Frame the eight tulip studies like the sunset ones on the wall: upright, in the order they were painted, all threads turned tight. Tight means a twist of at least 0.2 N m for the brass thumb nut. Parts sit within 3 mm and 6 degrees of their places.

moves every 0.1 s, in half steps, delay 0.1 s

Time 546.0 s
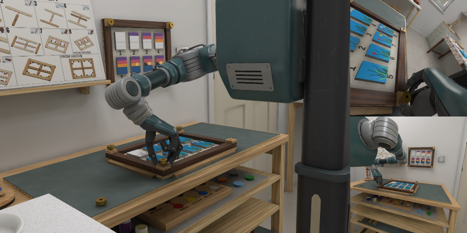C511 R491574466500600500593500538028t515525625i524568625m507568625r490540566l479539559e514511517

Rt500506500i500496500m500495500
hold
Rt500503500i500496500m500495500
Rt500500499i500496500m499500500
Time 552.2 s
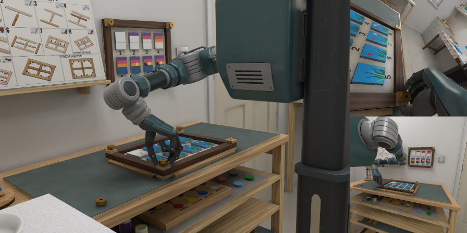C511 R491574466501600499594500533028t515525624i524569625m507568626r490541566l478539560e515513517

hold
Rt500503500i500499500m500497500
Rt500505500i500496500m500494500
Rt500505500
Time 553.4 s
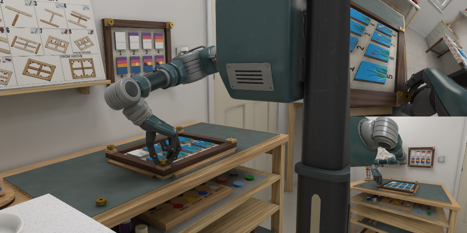C511 R491574466500600500594500534019t515529624i524564625m506562625r490541564l479539558e514512517

R500500500500596500500i498493498r500500497l500500498e525472544
R502498499501600502500r500500497l500500498e535478551
R502498499501602502500t502514496m500492497r500500497l500501498
R502500499498602501500t502512497m500493498l500501498
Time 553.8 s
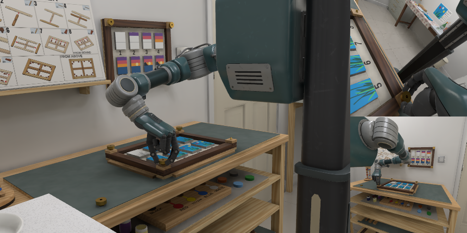C511 R491574466500600501594500467018t514529624i524563625m506563625r490540560l479539555e519510524

R502500499498600501500r500501497l500501498
R502500499498600501500t503514496i499493498m499492497l500501498
R502500499500600500500t503516496i499493498m499491497l500501498
R502500499500600500500t503518495i499492498r499501499
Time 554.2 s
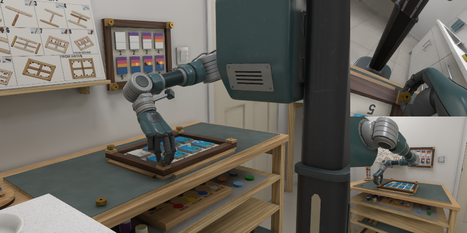C511 R491574466500600500548500412018t514529624i524562625m506562626r490541557l478541552e534514536

R502500499500600500500l500501499e578496542
R502500499500600500500m500491496r500501499
R502500499501598502500t504517495r500501499
R504500495500596503500e571544510
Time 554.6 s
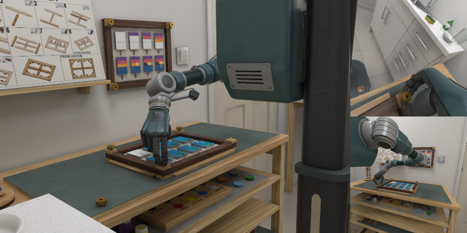C511 R491574466501600500478500402017t514530624i524563626m506563626r490542556l478542551e550515545

R504500495498596501500i498491497m500490496e577594486
R502500496500600500500e560602471
R502500496503602500500
R500500497503602500500
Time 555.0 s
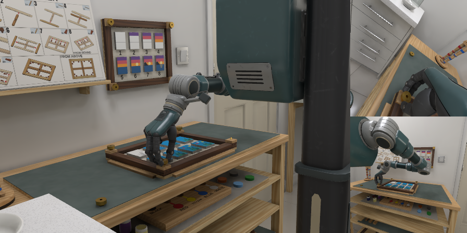C511 R491574466501600499420500440017t514530624i524563625m506562626r490543556l478542551e563528543

R500500497503602500500
R500500497503600500500
R499500496503592500500e459560436
R499500496503580500500
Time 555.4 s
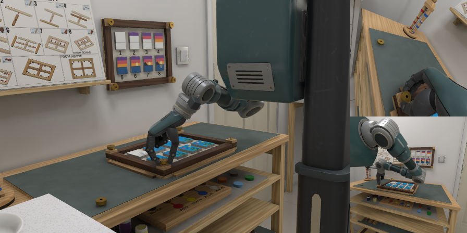C511 R491574466500600499400500507017t514530624i524563625m506562626r490543556l478542551e563544532

R499498496503552500500
hold
hold
R500500497502486499500t503515496i498492498m500492497
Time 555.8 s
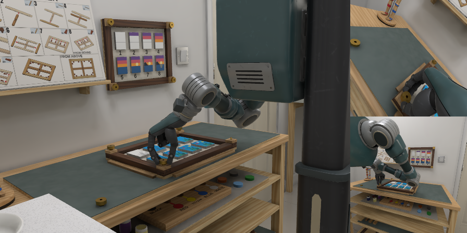C511 R491574466499600499407500537017t514530624i524563625m506562626r490543556l478542551e557551523

R500500497502468499500t501506499i499497499m500497499e511474532
R500500497502440499500t499500500i501500500m500501500
R500500497502416499500t499499500i500501500m500501500
R500500497500406500500t500499500i500502500m500502500
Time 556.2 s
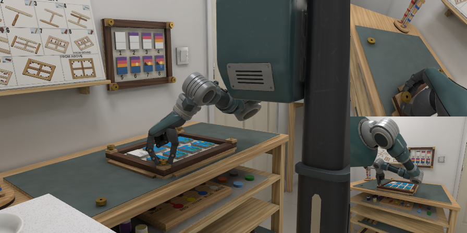C511 R491574466500600500400500507020t514528625i525564626m506563626r490543556l478542551e560546529

R500500497498404501500t500498500i500502500m500502500e522418564
R500500497498402501500t500496500i500504500m500505500
R500498500500402500500t500497499m500505499r500499502l500499501
R497498500499404498500t501499500m500503500r500498506l501498505
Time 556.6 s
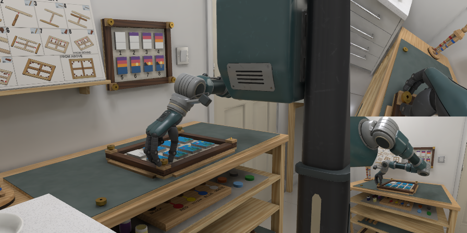C511 R491574466500600500419500441027t514525625i524568626m506568626r490543556l478542551e563530542

R497500500499406498500t501500500r500499505l500498504e458448511
R498500497500406500500m500499500r500499503l501499505
R500500497500404500500r500498503l501499504
R500500497500402500500r500498503l501499504
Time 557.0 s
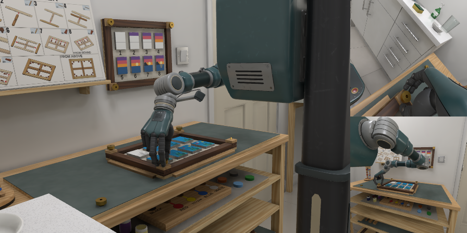C511 R491574466500600501474501403029t515525624i524569626m506569626r490541561l479540556e555519545

R500500497499400498500r500500502l500500502
R499498496499400498500r500500502l500500501
R499498496500402500500r500501502
R500500497503402500500
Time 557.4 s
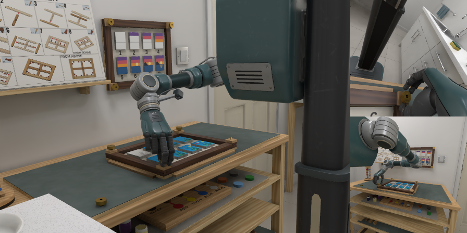C511 R491574466500600499544499410029t515525624i524569626m506569626r490539565l479539559e540518539

R500500497503402500500e424480449
R500500497502402499500
R500500497502404499500
R500500497500404500500e444474450
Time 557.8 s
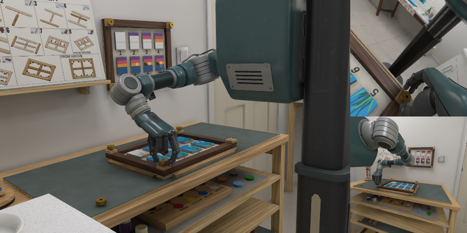C511 R491574466500600500592500460029t515525624i524569626m506569626r490540566l479539559e525515528

R500500497501404502500e454484454
R500500497503412500500e471508460
R502502496502428499500
R500500497500456500500
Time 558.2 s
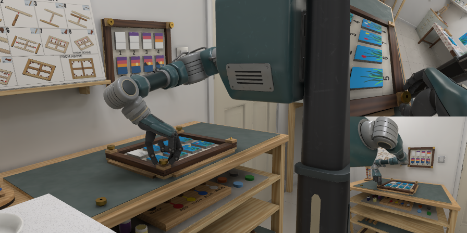C511 R491574466500600500597500525029t515525624i524569626m506569626r490540566l479539559e516513519

hold
hold
hold
hold
Rt500505500i499493500m500494500
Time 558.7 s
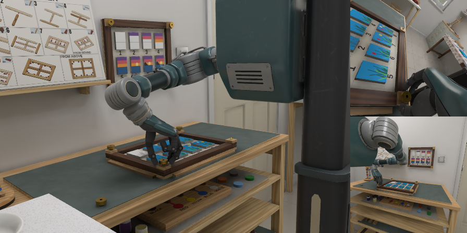C511 R491574466500600500593500537029t515525624i524569626m506569626r490540566l479539559e514513517

hold
Rt500505500i500493500m500494500
Rt500505500i500498499m500499499
Rt500505498i499495498m500497498
Rt501511496i499492497m500494497r500500497l500500498
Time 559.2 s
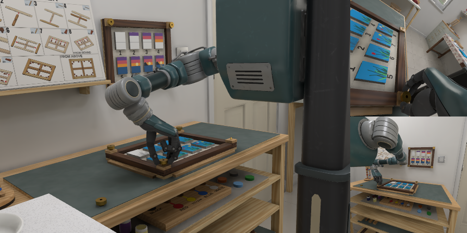C511 R491574466500600500593500537020t515529625i524564626m506564626r490540566l479539559e514513517

Rt502517495i498489497m500491497l501500497
Rt502516495m500491497r500500497
R502498499500518500500r500500497l501501497
R502498499500556500500t502513496i499491497m500493497r500500497e517506520
R502500499500586500500t501510497i499492498m500494498r500500497l500500498e519474536
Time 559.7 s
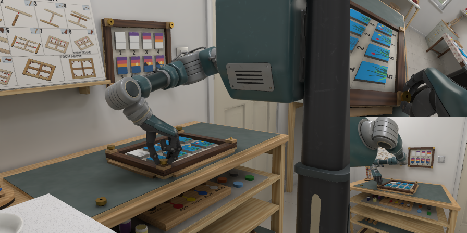C511 R491574466500600500595500533018t515530624i524563626m506563625r490540562l479539556e515514517

R502500499500598500500t501511497i499493498r500500497l500500498e527468547
R502498499500600500500t502512497l500500498
R502498499497602500500t502514496i498492497m500493497r500501498l500501498
R502500499497602500500t502512497i498493498m500494498
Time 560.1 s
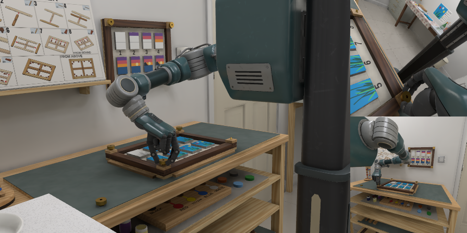C511 R491574466500600501595500467018t515530624i524563626m506563625r490540559l479540553e521511526

R502500499498600501500r500501499l500501499
R502498499501600502500t503514496r499501499l500501499
R502500499500600500500t503515496i499491498m499493497
R502500499500600500500t503517495i499491497m499492496r500501499l500501499e582502544
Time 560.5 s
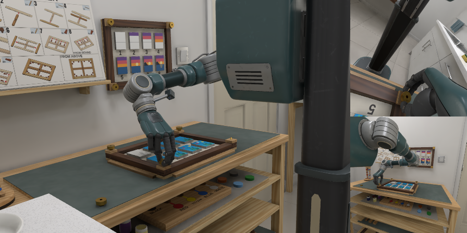C511 R491574466500600500548500412018t515530624i524563626m506563626r490541557l478541552e536515537

R502500499500600500500r500502499
R502500499501600502500i498491497m500492497
R503500498500598503500e569518519
R502500496498594501500e572562500
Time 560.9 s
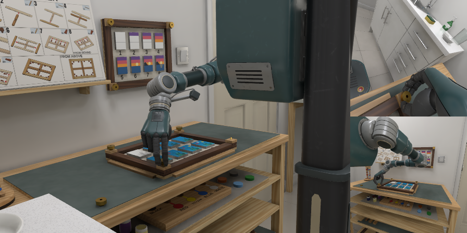C511 R491574466501600500478500403017t515530624i524563626m506563625r490543556l478542551e552515545

R502500496500596500500e561584482
R502500496503598500500
R500500497503598500500
R500500497501600502500
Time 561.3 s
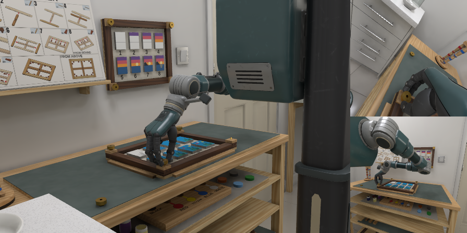C511 R491574466500600499421500439017t514530624i524563626m506563625r490543556l478542551e564529543

R500500497501602502500
R500500497503598500500
R500500497503588500500
R500498497503570500500
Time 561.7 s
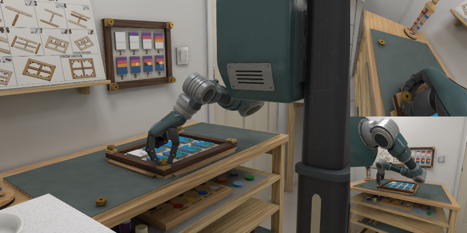C511 R491574466499600499400499506017t515530624i524563626m506563625r490543556l478542551e562545531

R500498497502538499500
R500500497503514498500
Rt503512496i498492497m500494497
Rt502511497i499492498m500495498
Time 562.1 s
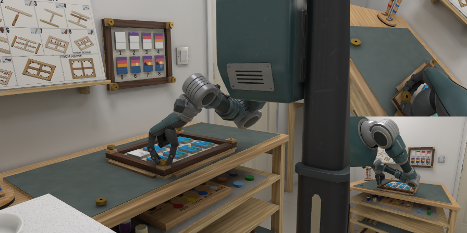C511 R491574466499600499407500537017t515530624i524563626m506563625r490543556l478542551e558552523

R500498497500494500500t501507499i499495499m500496499
R500498497500482500500t500502500i500499500m500499500e506484522
R500500497500464500500t499500500i500501500m500501500
R500500497502436499500t499499500i500501500m500502500
